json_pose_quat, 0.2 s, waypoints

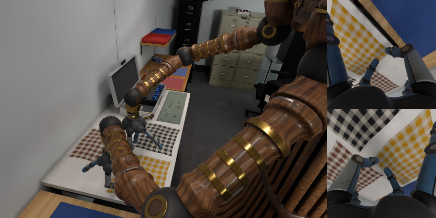R 639 -59 915, 0 0 -100, 0 100 0, 30, tips 0 -25 179, 146 0 158, 0 25 179, -146 0 158. L 639 175 915, 0 0 -100, 0 100 0, 34, tips 0 29 179, 146 0 158, 0 -25 179, -145 0 158. Base. Camera 363 699 1640, 14 -84 -53, -98 -20 6
{"right": {"position": [0.639, -0.059, 0.915], "rotation": [0.000, -0.001, 1.000, -0.001], "gripper": 0.030, "thumb": [0.000, -0.025, 0.179], "index": [0.146, 0.000, 0.158], "middle": [0.000, 0.025, 0.179], "ring": [-0.146, 0.000, 0.158]}, "left": {"position": [0.639, 0.175, 0.915], "rotation": [0.000, -0.002, -1.000, 0.000], "gripper": 0.034, "thumb": [0.000, 0.029, 0.179], "index": [0.146, 0.000, 0.158], "middle": [0.000, -0.025, 0.179], "ring": [-0.145, 0.000, 0.158]}, "base": [0.000, 0.000, 0.000]}

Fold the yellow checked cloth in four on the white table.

{"right": {"position": [0.659, -0.055, 0.905], "rotation": [0.002, -0.001, 1.000, 0.000], "thumb": [0.000, -0.024, 0.179], "middle": [0.000, 0.024, 0.179]}, "left": {"position": [0.660, 0.175, 0.905], "rotation": [-0.002, 0.009, -1.000, 0.001], "gripper": 0.007, "thumb": [0.000, 0.015, 0.172], "index": [0.139, 0.000, 0.163], "middle": [0.000, -0.005, 0.169], "ring": [-0.138, 0.000, 0.165]}}
